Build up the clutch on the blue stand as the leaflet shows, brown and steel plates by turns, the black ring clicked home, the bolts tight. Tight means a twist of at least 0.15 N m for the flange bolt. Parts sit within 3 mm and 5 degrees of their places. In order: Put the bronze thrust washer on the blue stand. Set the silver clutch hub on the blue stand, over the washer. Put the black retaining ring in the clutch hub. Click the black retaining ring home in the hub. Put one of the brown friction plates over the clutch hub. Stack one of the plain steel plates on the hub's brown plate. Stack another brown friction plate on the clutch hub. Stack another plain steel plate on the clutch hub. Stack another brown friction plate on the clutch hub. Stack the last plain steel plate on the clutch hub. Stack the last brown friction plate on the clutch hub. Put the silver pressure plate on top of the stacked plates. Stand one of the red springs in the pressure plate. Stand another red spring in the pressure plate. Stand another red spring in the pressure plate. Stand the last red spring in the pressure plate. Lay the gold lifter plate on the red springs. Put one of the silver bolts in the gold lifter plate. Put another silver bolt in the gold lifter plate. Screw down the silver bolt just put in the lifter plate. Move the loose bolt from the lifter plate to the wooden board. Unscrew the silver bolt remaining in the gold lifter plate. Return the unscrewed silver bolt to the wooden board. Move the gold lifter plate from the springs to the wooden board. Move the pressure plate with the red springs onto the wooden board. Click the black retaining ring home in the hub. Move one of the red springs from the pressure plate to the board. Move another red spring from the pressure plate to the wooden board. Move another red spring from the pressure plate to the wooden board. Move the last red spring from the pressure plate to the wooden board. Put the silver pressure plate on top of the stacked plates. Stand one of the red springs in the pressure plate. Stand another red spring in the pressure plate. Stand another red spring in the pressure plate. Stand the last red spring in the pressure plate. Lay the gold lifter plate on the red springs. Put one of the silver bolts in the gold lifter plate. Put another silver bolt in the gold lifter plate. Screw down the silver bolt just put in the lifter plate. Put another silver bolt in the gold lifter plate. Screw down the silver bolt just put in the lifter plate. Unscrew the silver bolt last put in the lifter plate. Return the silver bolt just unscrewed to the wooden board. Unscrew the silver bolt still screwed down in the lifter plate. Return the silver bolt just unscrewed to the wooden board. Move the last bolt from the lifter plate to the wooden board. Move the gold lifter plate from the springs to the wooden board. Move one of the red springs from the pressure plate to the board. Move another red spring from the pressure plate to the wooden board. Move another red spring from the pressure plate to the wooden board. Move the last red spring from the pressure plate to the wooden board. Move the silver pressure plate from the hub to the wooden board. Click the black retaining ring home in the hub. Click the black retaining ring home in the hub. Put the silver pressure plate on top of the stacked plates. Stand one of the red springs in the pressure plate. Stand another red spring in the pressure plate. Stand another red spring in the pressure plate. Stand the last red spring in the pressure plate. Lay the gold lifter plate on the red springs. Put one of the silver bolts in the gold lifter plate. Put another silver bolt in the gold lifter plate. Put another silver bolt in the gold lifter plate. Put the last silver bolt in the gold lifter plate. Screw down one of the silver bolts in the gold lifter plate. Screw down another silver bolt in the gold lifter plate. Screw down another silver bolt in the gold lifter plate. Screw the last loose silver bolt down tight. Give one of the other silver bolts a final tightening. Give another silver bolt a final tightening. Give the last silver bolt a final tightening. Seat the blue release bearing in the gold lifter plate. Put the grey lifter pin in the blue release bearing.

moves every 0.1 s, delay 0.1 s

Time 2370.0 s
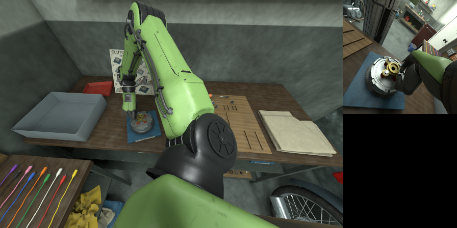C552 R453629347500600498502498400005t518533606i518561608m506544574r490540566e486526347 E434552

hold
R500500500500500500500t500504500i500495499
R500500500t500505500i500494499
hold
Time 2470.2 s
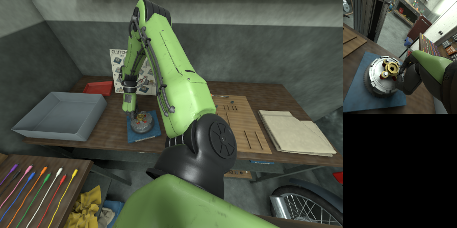C552 R453630347500600502485502401000t518535606i519555609m507544566r490540559e491525348 E434552

R500500500500511501500m500501498
R501500500500507501500m500501498r500501499
hold
hold
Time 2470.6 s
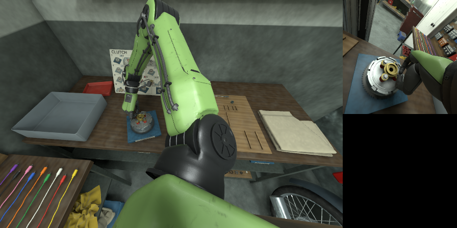C552 R453630347500600502471502404000t518535606i519556609m507545564r490541557e495525349 E434552

Rr500501499
hold
hold
R501500501500506500500
R501500501499513500500
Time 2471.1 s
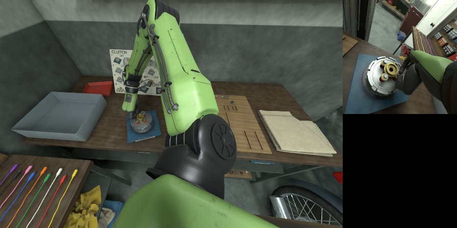C552 R453630347500600502470502405000t518535606i519556609m507545563r490543556e496525349 E434552

R501500501498516500500
R501500501498516500500
R500500501498515500500
R500500501497515500500
